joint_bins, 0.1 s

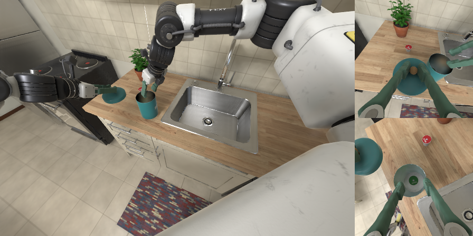R joints 129 22 -101 91 -63 -6 -46, 694 -84 176, 42 23 -88, 45 -89 -3, 50. L joints 89 31 -47 97 -61 -26 -97, 732 85 210, 59 -57 -57, -69 -72 0, 19. Torso joints 477. Camera 180 -29 554, 59 -24 -77, -38 -92 0

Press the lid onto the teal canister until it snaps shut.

123 143 128 143 142 120 116 103 127 123 125 128 130 123 129 1 130
